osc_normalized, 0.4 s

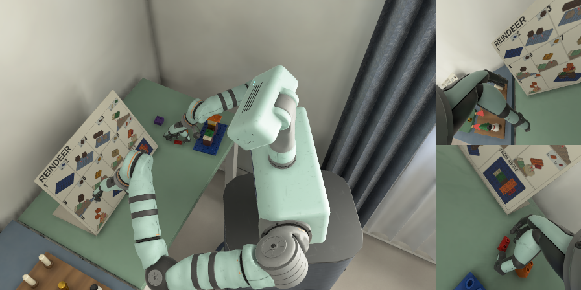R 348 -411 8, -1 8 -100, 98 -20 -3, 29, tips 13 11 91, 13 68 92, 5 37 62. L 517 -55 229, 0 0 -100, -100 0 0, 81, tips 13 10 103, 18 -89 104, 3 -89 105. Base. Camera 237 546 1303, -3 -58 -81, -100 6 0

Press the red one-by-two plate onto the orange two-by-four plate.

[0.001, 0.001, -0.064, 0.000, 0.000, 0.000, 0.29, 0.000, 0.000, 0.000, 0.000, 0.000, 0.000, 0.000, 0.000, 0.000, 0.000, 0.000, 0.000, 0.000, 0.000, 0.000, -1.00, 0.000, 0.000, 0.000, 0.000, 0.000, 0.000, 0.000, 0.000, 0.000, 0.000, 0.000, 0.000]
